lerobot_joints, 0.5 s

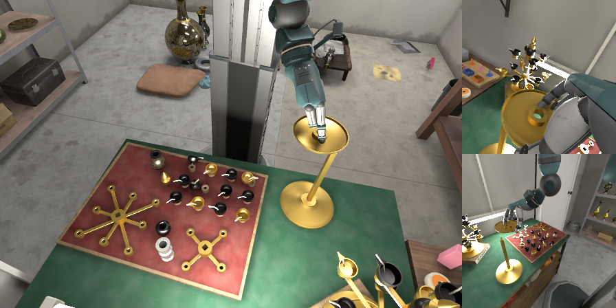R joints -39 58 130 -55 35, 390 309 312, -2 42 -91, 98 20 7, 45, tips 14 5 124, 15 86 125, 6 45 63. Torso joints 970. Base. Camera 844 251 700, -61 -19 -77, -33 94 3
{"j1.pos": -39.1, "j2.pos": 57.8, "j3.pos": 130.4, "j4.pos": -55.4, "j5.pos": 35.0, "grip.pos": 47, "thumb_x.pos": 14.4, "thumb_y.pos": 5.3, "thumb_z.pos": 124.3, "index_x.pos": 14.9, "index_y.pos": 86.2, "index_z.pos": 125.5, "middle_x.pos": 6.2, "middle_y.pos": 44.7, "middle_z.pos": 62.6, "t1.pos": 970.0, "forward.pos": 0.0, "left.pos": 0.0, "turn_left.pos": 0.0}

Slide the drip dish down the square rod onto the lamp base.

{"j1.pos": -44.2, "j2.pos": 60.7, "j3.pos": 125.9, "j4.pos": -54.2, "j5.pos": 35.7, "grip.pos": 32, "thumb_x.pos": 15.4, "thumb_y.pos": 28.2, "thumb_z.pos": 122.4, "index_x.pos": 16.7, "index_y.pos": 63.9, "index_z.pos": 123.4, "middle_x.pos": 6.3, "middle_y.pos": 44.3, "middle_z.pos": 62.9, "t1.pos": 970.1, "forward.pos": 0.0, "left.pos": 0.0, "turn_left.pos": 0.0}
